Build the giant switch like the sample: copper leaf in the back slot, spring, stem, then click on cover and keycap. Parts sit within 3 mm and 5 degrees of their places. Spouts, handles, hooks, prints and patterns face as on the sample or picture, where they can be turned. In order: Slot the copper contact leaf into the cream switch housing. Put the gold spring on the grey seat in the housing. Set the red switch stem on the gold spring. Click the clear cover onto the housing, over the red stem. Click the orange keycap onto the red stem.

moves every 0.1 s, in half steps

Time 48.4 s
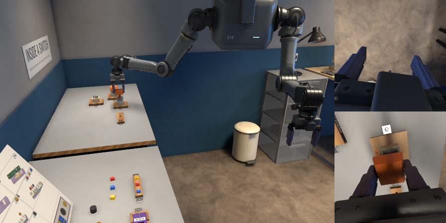C523 R415636661500600500598500520054e495586625 L642641487500600500400500506094e658598575

R505522508500498500500
R500514500
hold
hold
hold
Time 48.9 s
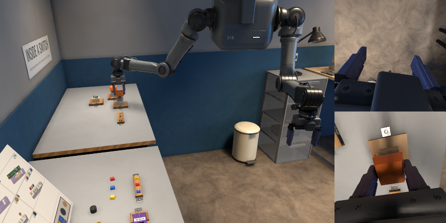C523 R415638661500600500598500520054e496587626 L643641487500600500400500506094e659598575

R501506498
R499514497
R499518497
R500518500
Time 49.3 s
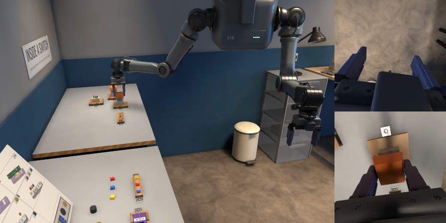C523 R415641661500600500598500520054e497587626 L643641487500600500400500506094e659598575

R500518500
R500518500
R500516500
R503516499
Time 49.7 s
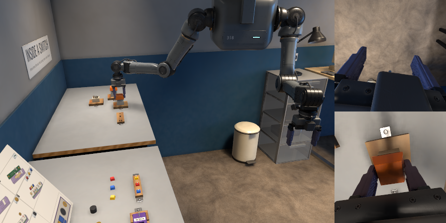C523 R415644661500600500598500520054e497587627 L642641487500600500400500506094e659598575

R503516499
R503520499
R505522498
R505524498
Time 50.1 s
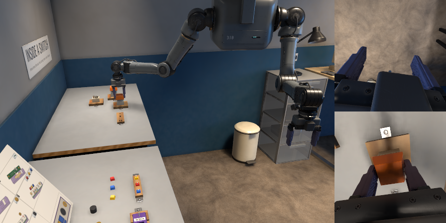C523 R415645661500600500598500520054e497587627 L642641487500600500400500506094e659598575

hold
hold
R503510499
R501500498
R501492498
